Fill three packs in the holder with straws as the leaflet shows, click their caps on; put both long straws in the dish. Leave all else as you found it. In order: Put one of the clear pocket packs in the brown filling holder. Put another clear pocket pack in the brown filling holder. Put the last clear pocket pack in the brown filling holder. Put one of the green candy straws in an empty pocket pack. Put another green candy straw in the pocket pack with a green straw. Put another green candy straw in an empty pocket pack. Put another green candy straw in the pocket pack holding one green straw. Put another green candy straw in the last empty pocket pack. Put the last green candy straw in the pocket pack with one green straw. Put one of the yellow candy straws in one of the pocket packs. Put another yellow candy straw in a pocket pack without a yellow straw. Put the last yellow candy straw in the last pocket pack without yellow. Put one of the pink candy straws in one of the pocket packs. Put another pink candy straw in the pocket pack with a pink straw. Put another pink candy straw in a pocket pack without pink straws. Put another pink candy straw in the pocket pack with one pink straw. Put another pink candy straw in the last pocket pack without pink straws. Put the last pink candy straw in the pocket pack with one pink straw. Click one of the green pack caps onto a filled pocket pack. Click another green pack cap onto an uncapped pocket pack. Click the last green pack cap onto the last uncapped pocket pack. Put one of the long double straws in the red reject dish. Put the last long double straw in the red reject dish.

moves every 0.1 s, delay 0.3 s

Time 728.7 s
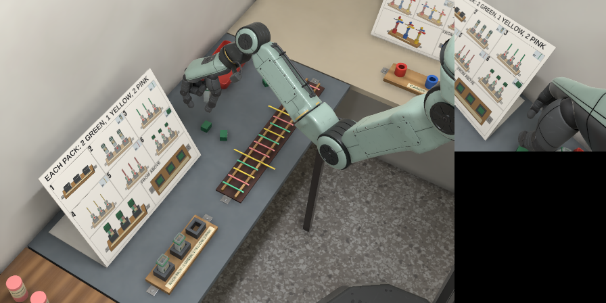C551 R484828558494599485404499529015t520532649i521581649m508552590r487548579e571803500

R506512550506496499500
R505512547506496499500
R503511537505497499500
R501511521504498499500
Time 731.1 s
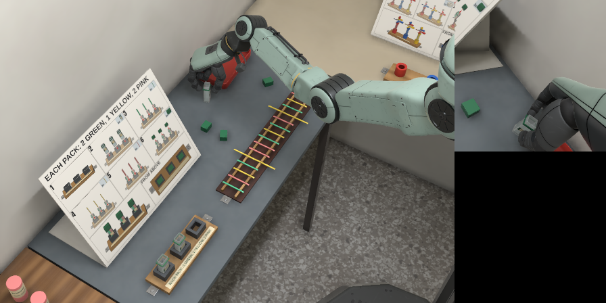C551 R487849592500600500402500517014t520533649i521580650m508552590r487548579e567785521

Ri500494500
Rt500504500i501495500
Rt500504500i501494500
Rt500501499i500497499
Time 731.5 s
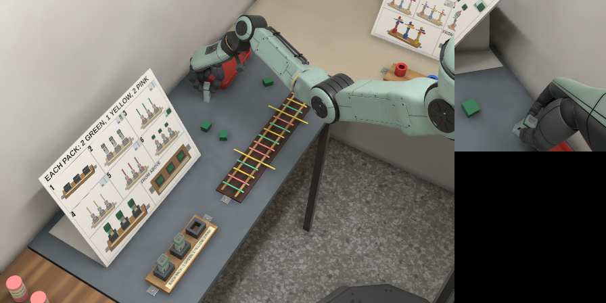C551 R487849592500600500402500517005t519539649i521574650m508552590r487548579e567785521

Rt501505498i501494498m500500498r500500498
R500500500t501509497i501491497m500499496r500500496
Rt501510497
Rt501510497i501490497m500500496r500500497
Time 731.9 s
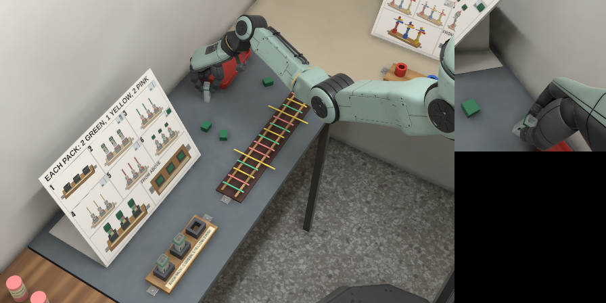C551 R487849592500600500402500517003t519539648i521572650m508552590r487549579e567785521

Rm500500496r500500497
Rm500500496r500500497
Rm500500496r500501497
Rm500500496r500501497
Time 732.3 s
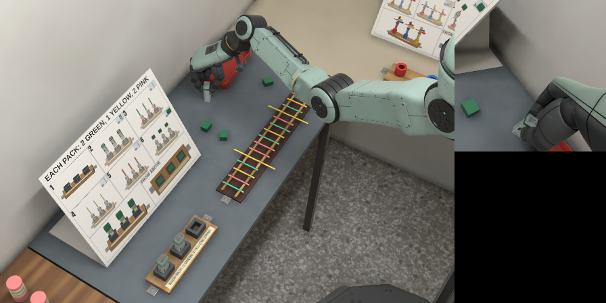C551 R487849592500600500402500517002t519541648i521571650m508552585r487549575e567785521

R500497500
R500493500m500500497r500501497
R500488500
R500482500m500501498r500501498
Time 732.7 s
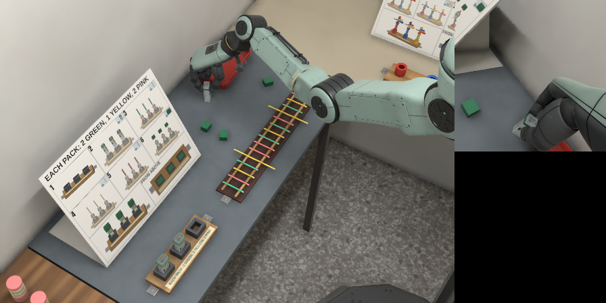C551 R487849592500600500402500517002t519541648i521571650m508552580r487550571e567785521

R500481500
R500485500m500502498r500501499
R500491500
R500496500
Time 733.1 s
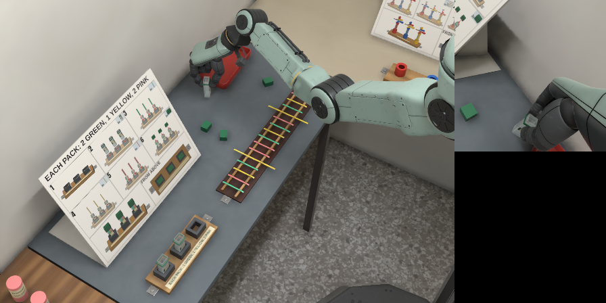C551 R487842592500600500402500517002t519541648i521571650m508553577r487551568e567786521

hold
hold
R500499493
R499497485500501500500
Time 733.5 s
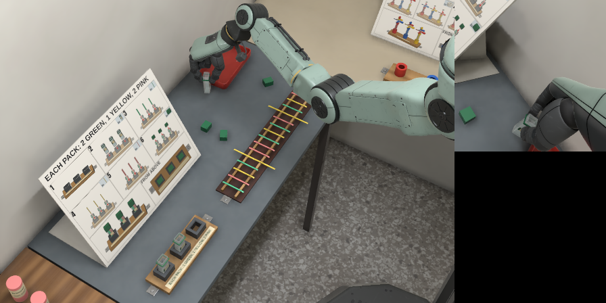C551 R487839592500600500402500517003t519541648i521571650m508554575r487552567e567785521

R499495474500503501500
R499493464500504501500
R498492456500504500500
R498491452500504500500
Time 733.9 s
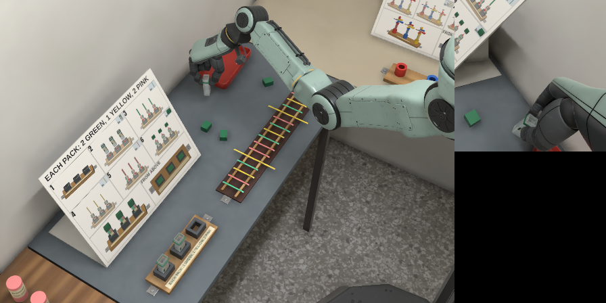C551 R487838586499600500402499520003t519541648i521571650m508554575r487552567e568791515

R498492449500505500500
R497493447499505500500
R497494447499505500500
R497496446499505500500
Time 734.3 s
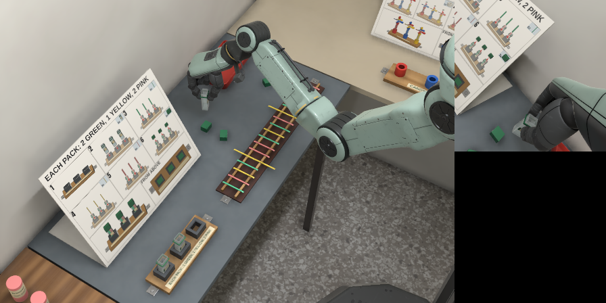C551 R486834568498600501403498525003t519541648i521571650m508554575r487552567e571801504

R497498446500505500500
R498500446500505500500
R498501446499505500500
R497500447499505500500
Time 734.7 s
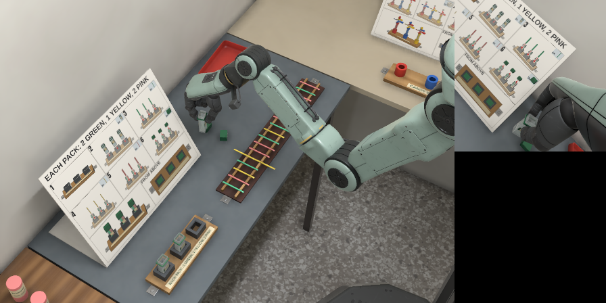C551 R485832542498600502406497534003t519541648i521571650m508554575r487552567e577811485

R497500447500505500500
R498501447500505500500
R498502447500505501500
R498502447499505501500
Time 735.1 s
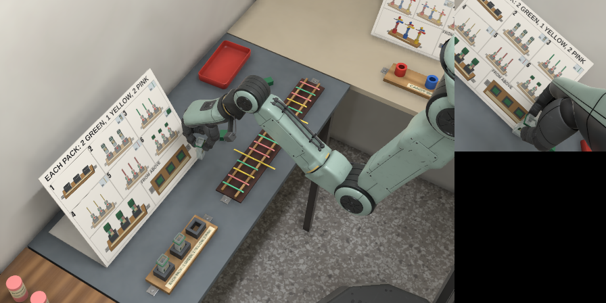C551 R484832521497600502409497541003t519541648i521571650m508554575r487552567e581815475

R498502447499505500500
R497502447500505500500
R498503450500504500500
R498502454499504500500
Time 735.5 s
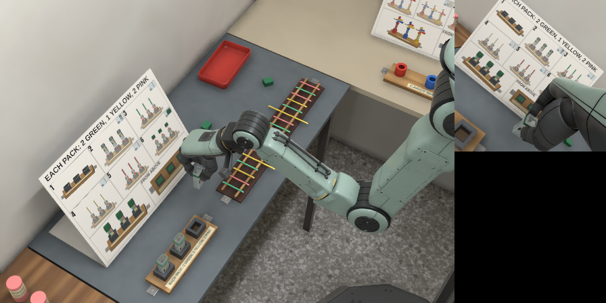C551 R483832497496600502413495549003t519541648i521571650m508554575r487552567e586818465

R499505468499503500500
R499510484
R499510495
R500504499
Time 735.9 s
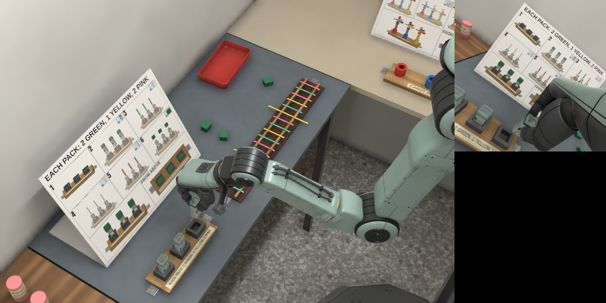C551 R482833476496600503416495555003t519541648i521571650m508554575r487552567e588819458

hold
R500500500
hold
R500502500500501501500t502509498
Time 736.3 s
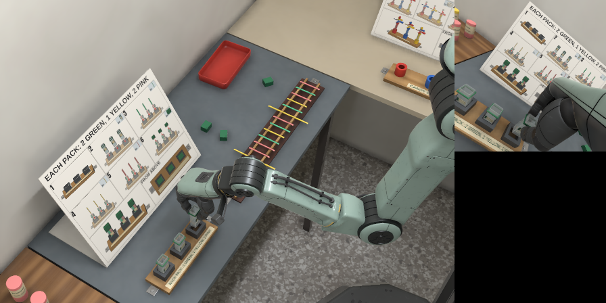C551 R482836474496600503417495555003t519541648i521571650m508554575r487552567e589819457

R500506500
R501510501
R500511501
R500511500
R500511500501501500500
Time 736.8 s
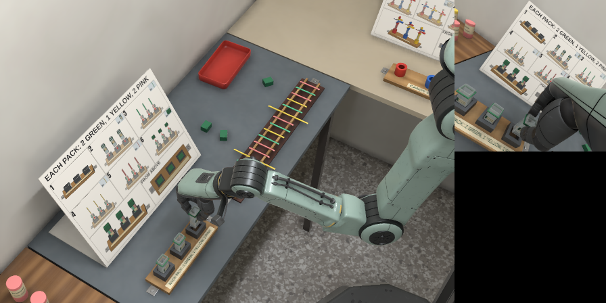C551 R482838474495600502417495556003t520541648i521571650m508554575r487552567e590819457

R500510500
R500509500
R500506500
hold
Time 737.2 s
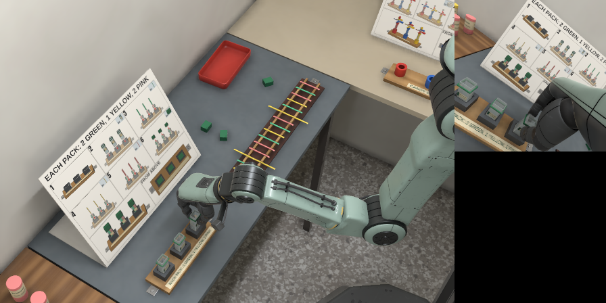C551 R482843474495600503417494556003t520541648i521571650m508554575r487552567e592820457

hold
Rt501508498i501491497
Rt501504499i501496499
Rt500499500i500501500
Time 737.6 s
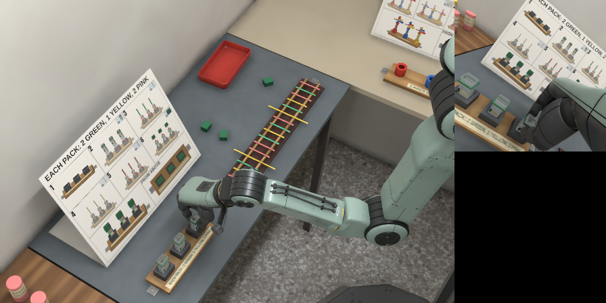C551 R482845474495600503418494556003t520541648i521571650m508554575r487552567e593820457

hold
Ri500501500
Rt500499500
Rt500498500i499502500
Rt500494500i499506500m500499502r500499502
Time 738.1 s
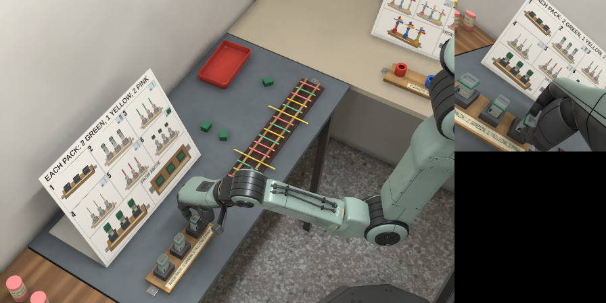C551 R482845474495600503418494556005t519539649i521573650m508554575r487552567e593820457

Rm500496505r500498506
Rt500497500m500496507r500497508
Rm500500508r500498508
Rm500501505r500499506
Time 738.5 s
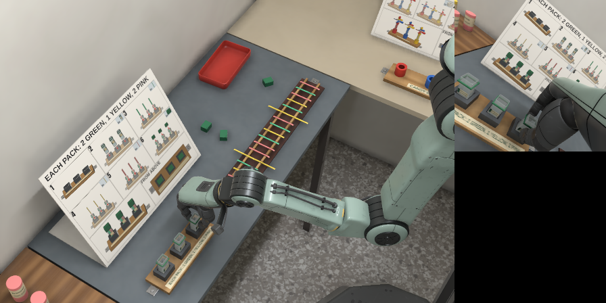C551 R482845474495600503418494556009t519536649i521576650m508554576r487551568e593820457

Rm500501503
Rm499500503
Rr500500501
Rm500500503
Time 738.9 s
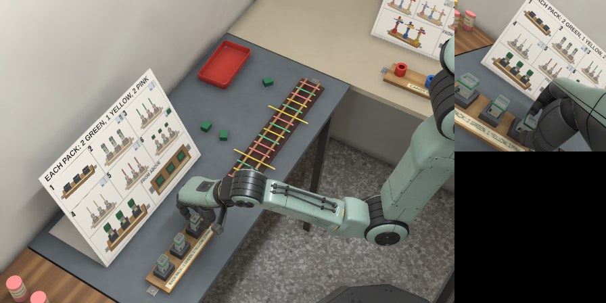C551 R482845474495600503418494556013t519533648i520580651m509552585r487548578e593820457

Rm500501502
hold
R500495500
R500488500
R502481502501498500500
R504477504502495501500i500498499
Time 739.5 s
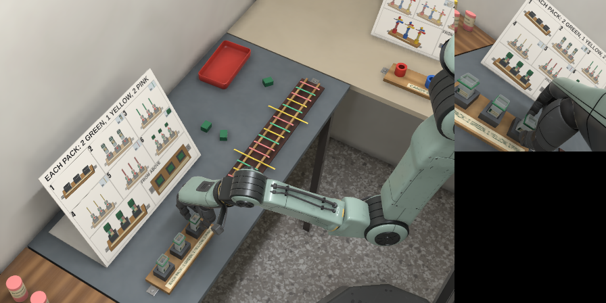C551 R482845474495600503418494556013t519533649i520580651m508552589r487548580e593820457

R506483507504490501500t500504500i500494500
R509495509507486501500t500505500
R511502511508485502500i500495500
R512504512508484502500t500504500i501495500
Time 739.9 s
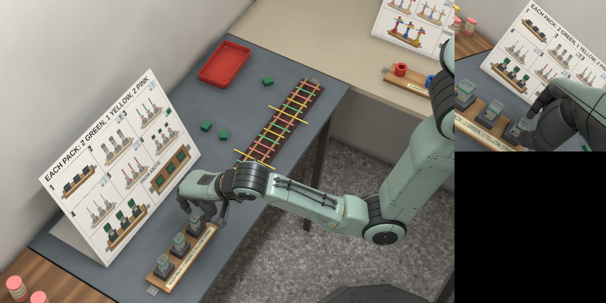C551 R483838475494600505416492553013t519533649i521579650m508552589r487548580e592820457

R511504513508483502500t500504500
R511505512509484502500t500504500
R511506512509484502500t500502500i500496499
R512505512508484503500t500499500i500499500
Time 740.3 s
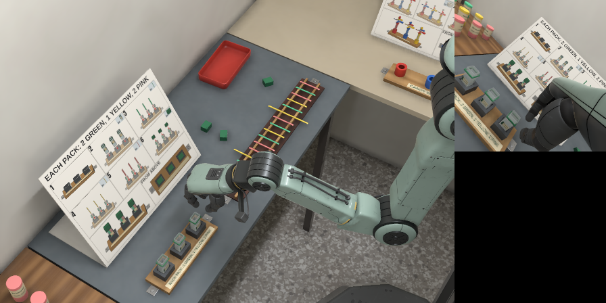C551 R487837480490598514406486531005t519539649i521572650m508552589r487548580e601821458

R512505512508484503500t500501500
R511506512508484502500i500501500
R511506512508483502500
R511507513509483502500
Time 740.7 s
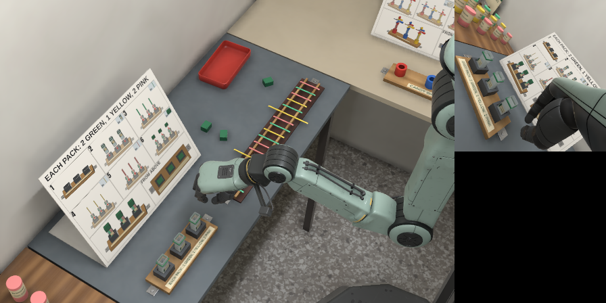C551 R492839486482595524402480505000t519542649i522568650m508552589r487548580e610821457

R512507513509484502500
R512506513508484502500
R511507512508484501500
R511507512509484501500
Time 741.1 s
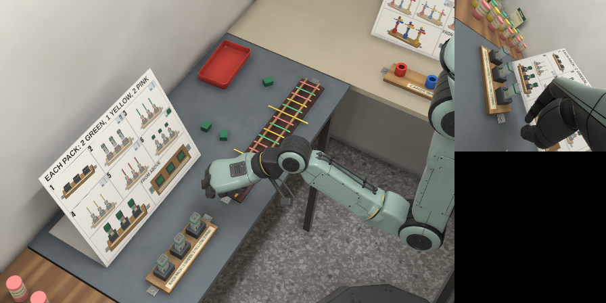C551 R496841491472591530405478477000t520543649i522569650m508552589r487548580e616821454

R511508513509484502500
R511508513508484502500
R511507513508483501500
R511508513509483501500
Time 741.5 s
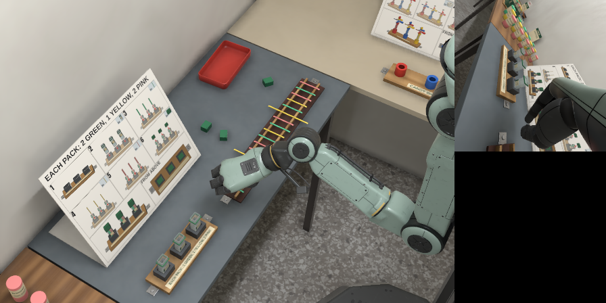C551 R501844497461586533415480452000t520543649i522569650m508552589r487548580e618821452

R510508512508485501500
R509507511507486501500
R507507509506489501500
R504508505504494500500
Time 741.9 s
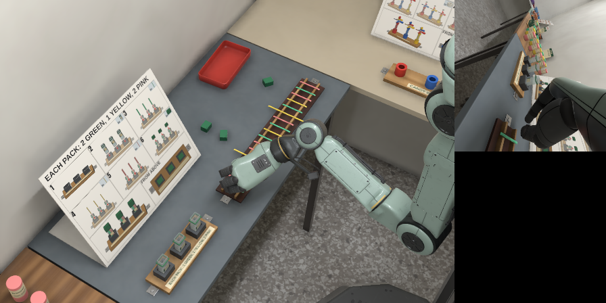C551 R506847503450580532431485429000t520543649i522569650m508552589r487548580e615821453

R502506502
R500502501
R500500500500500500500
R500500500
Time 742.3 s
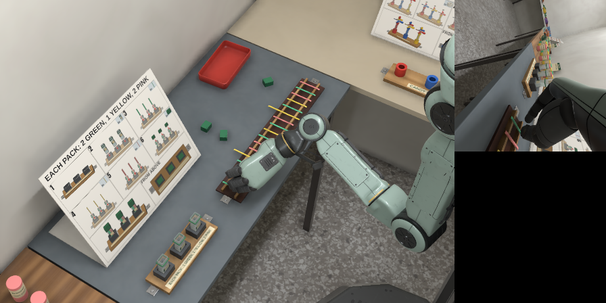C551 R509850506443576531444491418000t520543649i522569650m508552589r487548580e613821454

hold
hold
R500504500
R500509500
R500512500
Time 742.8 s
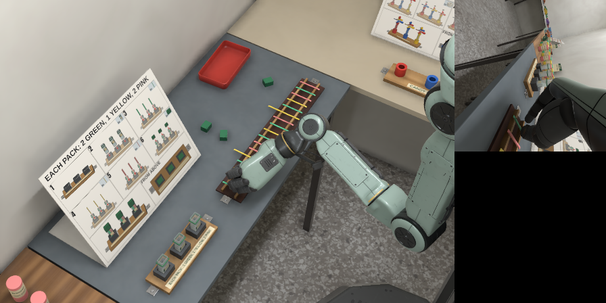C551 R509851507443576531444491418000t520543649i522569650m508552589r487548580e613821455

R500511500
R500508500t500501500i500499500
Rt500504499i500496499m500500498r500501498
Rm500500496r500500497
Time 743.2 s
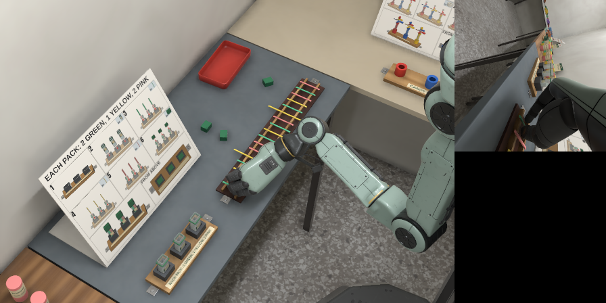C551 R509855507443576531444491418000t520543649i522569650m508552589r487548580e613821454

R499501499r500500496
Rm500500496r500500497
Rr500501497
Rm500500498
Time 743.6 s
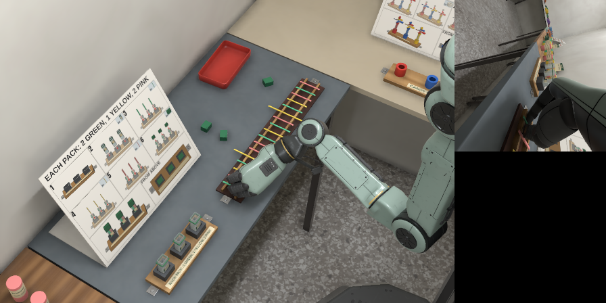C551 R509856507443576531444491418000t518545648i522566650m508553586r487548577e613821454

hold
R500501500m500500499
hold
Rt502502500
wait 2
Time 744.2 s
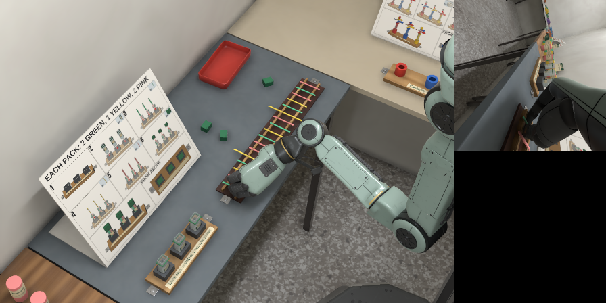C551 R508856507443576531444491418000t518545648i522566650m508553583r487549574e613821454

R500494501498500501500i500498500
R501488501496500502500
R501485502496500503500
R500486501496500503500t500503499i500497499
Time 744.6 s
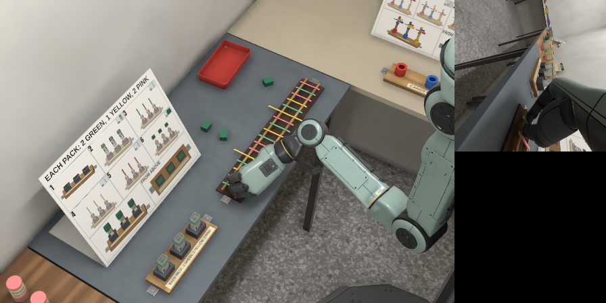C551 R508856507443576531444491418000t518546648i522566650m508553583r487549574e613821454

R500491500
R500497500
hold
hold
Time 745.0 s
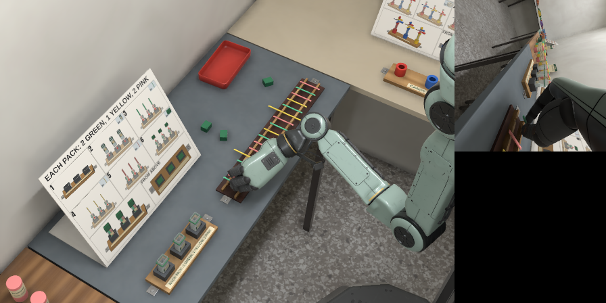C551 R509850507440576526444484418000t519546648i522566650m508553582r487549574e612821455

R498498498498501499500
R495495496496502497500
R490491492493503494500
R486488488490504492500
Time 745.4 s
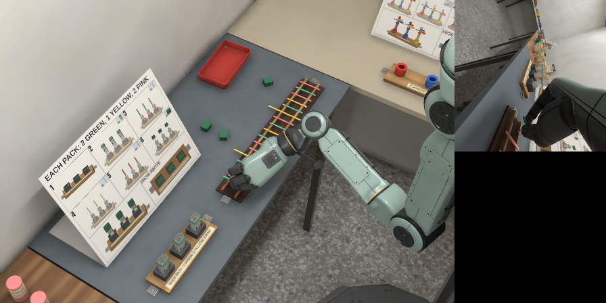C551 R509850507440576526444483419000t519546648i522566650m508553582r487549574e612821455

R484486486488505491500
R483485485487505490500
R483485484487506490500
R483485484486506490500
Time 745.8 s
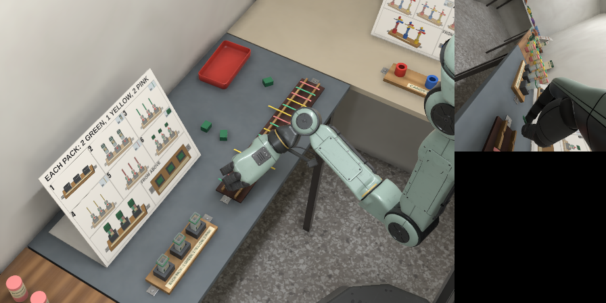C551 R503845501451585517437479425000t519546648i522566650m508553582r487549574e608821460

R482485484486506490500
R481486484487506490500
R481488484487505490500
R481489483486505490500
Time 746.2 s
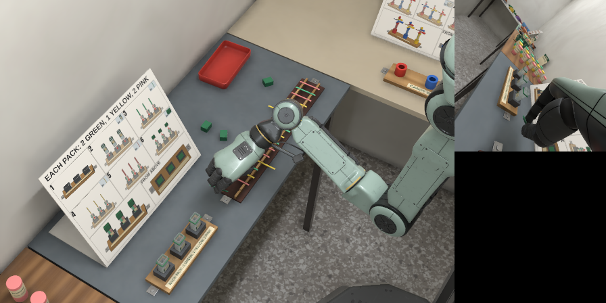C551 R497839494465593505428476435000t519546648i522566650m508553582r487549574e601821464

R481490483486506490500
R482491483486506490500
R482491484487506490500
R481491484487506490500
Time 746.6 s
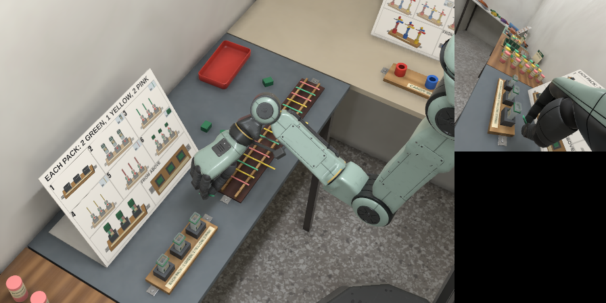C551 R489835486480597487419476447000t519546648i522566650m508553582r487549574e591819470

R481492483487506491500
R481492483487506491500
R481493483486506490500
R481495483486507490500
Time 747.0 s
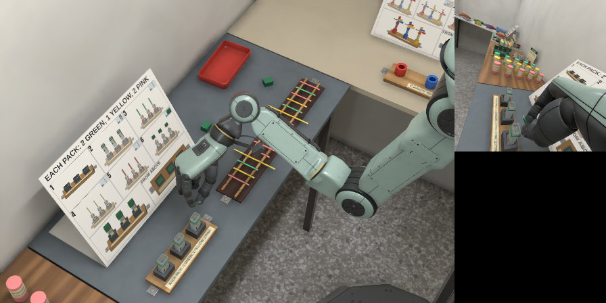C551 R481830477495594467410481460000t519546648i522566650m508553582r487549574e579815474

R481496483487507490500
R481497483487506490500
R481498482487506490500
R481499482487506491500
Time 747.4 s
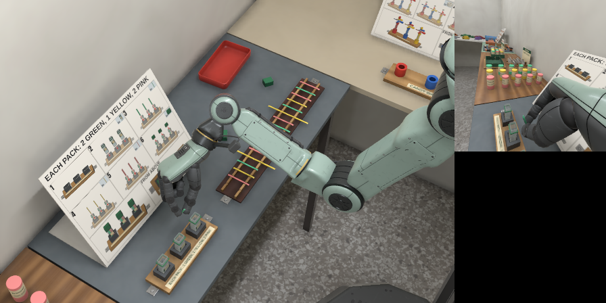C551 R474828469504587450405488471000t519546648i522566650m508553582r487549574e573812475

R482499483488506491500
R485500485489506492500
R489500490492504495500
R494500494496502497500
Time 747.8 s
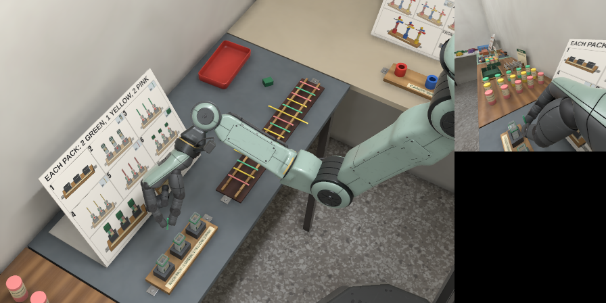C551 R465826461512573433402499481000t519546648i522566650m508553582r487549574e565809476

R497500497498502499500t499502499
hold
hold
hold
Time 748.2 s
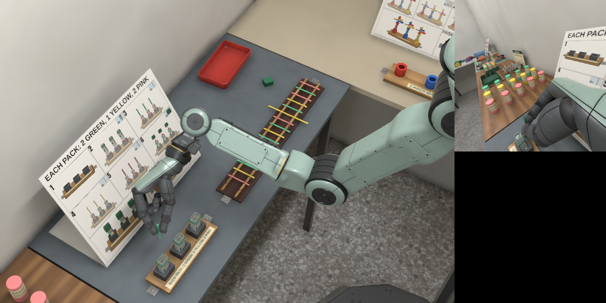C551 R461826456514565425401505486000t519546648i522566650m508553582r487549574e562807476

R502501494
R503501487
R504503479500500499500
R504505476
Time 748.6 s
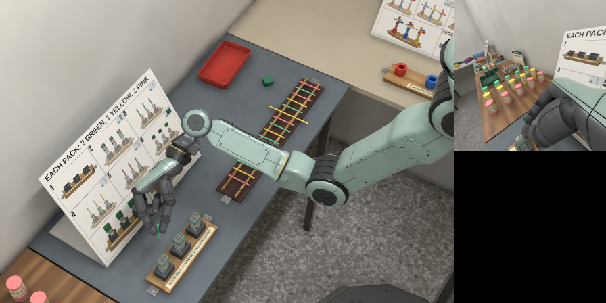C551 R461826456513565425401504487000t518546648i522566650m508553582r487549574e562807476

R503510483
R502514492
R501516498
R500516500
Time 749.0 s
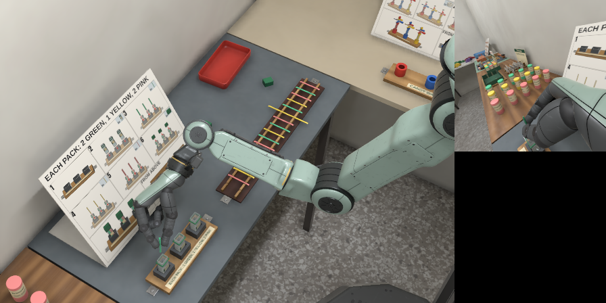C551 R463828447514565425401505486000t518546648i522566650m508553582r487549574e565809472

R500514500
R500511500t501502500
R500507500t500501500i500499500
R500503500t500499500i500501500
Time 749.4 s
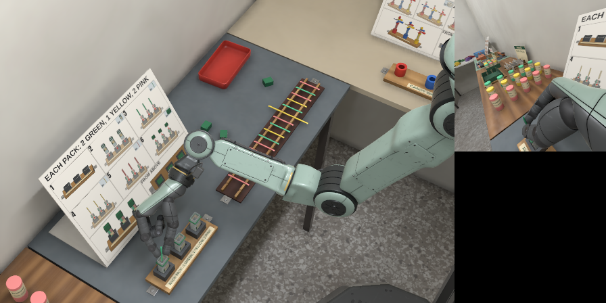C551 R463835446514565425401505486000t518546648i522566650m508553582r487549574e566810471

hold
Rt500499500i500501500
Rt500499500i500502500
Rt500498500i500503500
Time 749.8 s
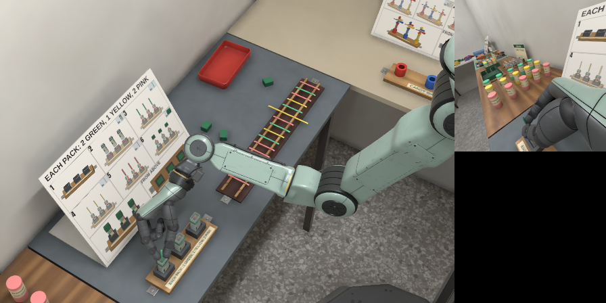C551 R463837446514565425401505486000t518545648i522566650m508553582r487549574e567810471

Ri499504500m500500502r500500501
Rt501498500m500500503r500499504
Rr500499505
Ri500501500m500500503
